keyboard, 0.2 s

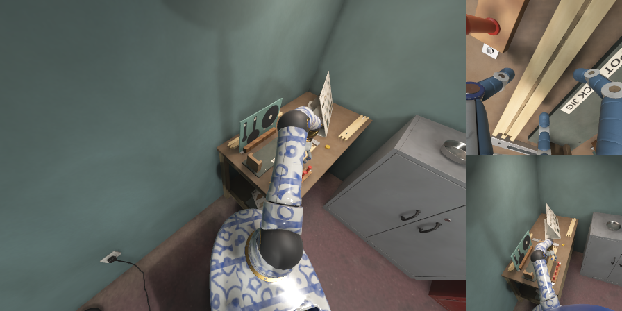R 382 733 584, -1 100 0, -69 -1 72, 94, tips 0 -56 147, 47 28 147, -47 28 147. Base. Camera 778, 0 78 63, 100 0 0

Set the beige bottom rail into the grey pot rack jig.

> f20 x1 thumb 0 1 0 index -2 -1 0 middle 2 -1 0
